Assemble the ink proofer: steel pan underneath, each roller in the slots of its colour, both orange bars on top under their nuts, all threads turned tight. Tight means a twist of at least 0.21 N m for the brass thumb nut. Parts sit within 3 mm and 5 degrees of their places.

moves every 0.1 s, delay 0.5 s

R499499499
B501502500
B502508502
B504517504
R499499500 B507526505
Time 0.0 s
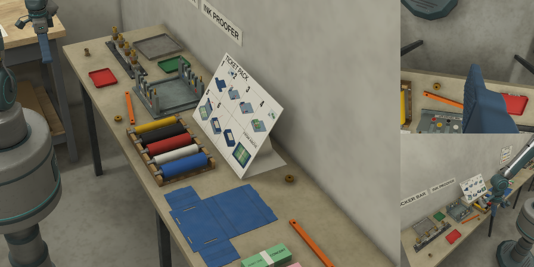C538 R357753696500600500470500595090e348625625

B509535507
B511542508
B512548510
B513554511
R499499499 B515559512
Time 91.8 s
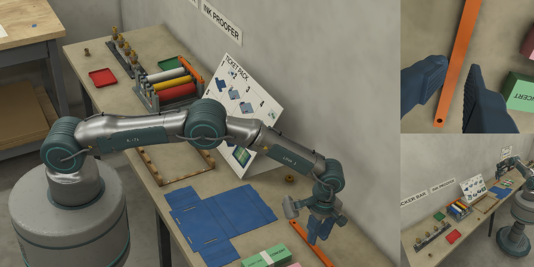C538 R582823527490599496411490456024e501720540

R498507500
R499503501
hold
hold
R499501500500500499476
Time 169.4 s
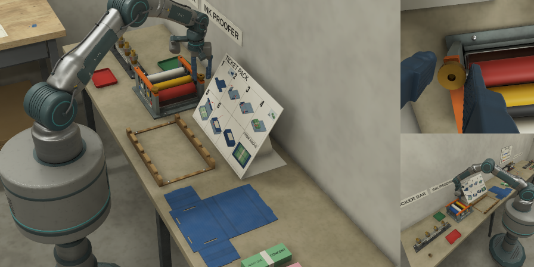C538 R496803728500600500403500476037e440693664

R508499498500443500500
R507499500500445500500
R505499501499455500500
R503498502500467499500
R501498501500481499500
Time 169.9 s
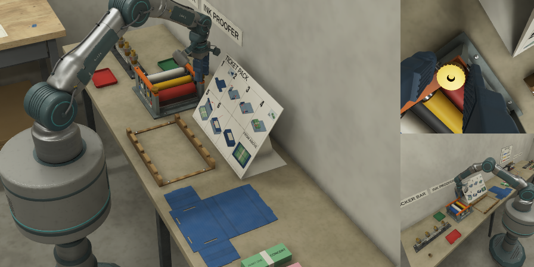C538 R500802725500600501484501401037e441693663

hold
hold
hold
R498498499501510500484
R496498499501521500500
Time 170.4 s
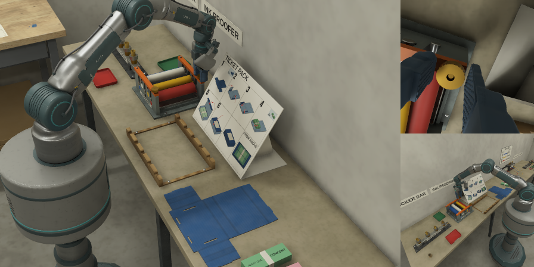C538 R503803726500600500552500415037e443696664

R494498498500534500500
R493499498500545500500
R493499497500553500500
R493499498500556500500
R493499500500557500493
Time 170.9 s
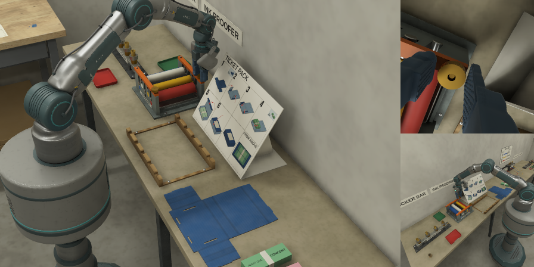C538 R502802726500600500546500411037e442695663

R493499501500557501504
R494499502501557500500
R495499503501556500500
R496499504501556500500
R498499505501557500500
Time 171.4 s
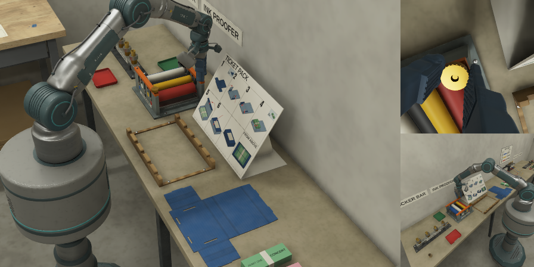C538 R499802726501600500459500409027e441694664

R499499505501557500500
R501499505501557500500
R502499505501557500500
R504499504500557499500
R505499503500557499500
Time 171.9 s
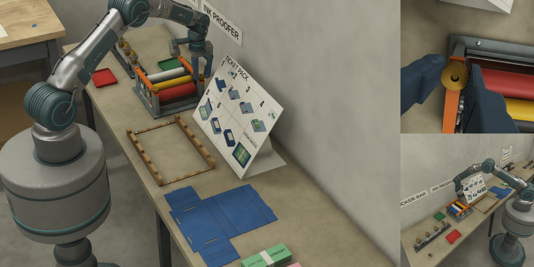C538 R497802729500600500400500491027e440695665

R505499502500555499500
R505499501500546499500
R504499500500534499500
R502499499500518499500
hold
